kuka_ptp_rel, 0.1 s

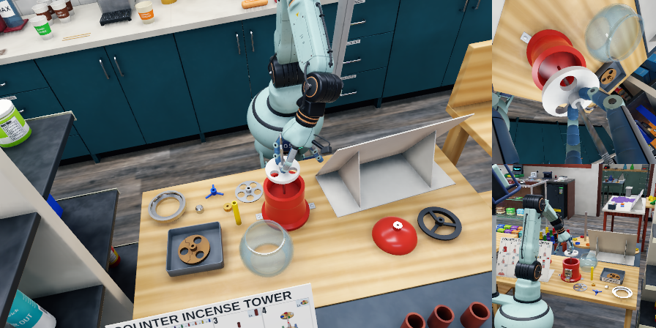R joints 2 0 115 -32 53 98, 392 -118 224, 6 -43 -90, 16 -89 43, 87, tips 0 -119 120, 17 7 148, -16 7 148. Torso joints 143. Base. Camera 1082 -255 939, -71 3 -70, 16 98 -12

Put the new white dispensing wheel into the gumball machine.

PTP_REL {A1 0.04, A2 2.08, A3 1.34, A4 -1.75, A5 -2.84, A6 2.58}
GRIP(72.1)
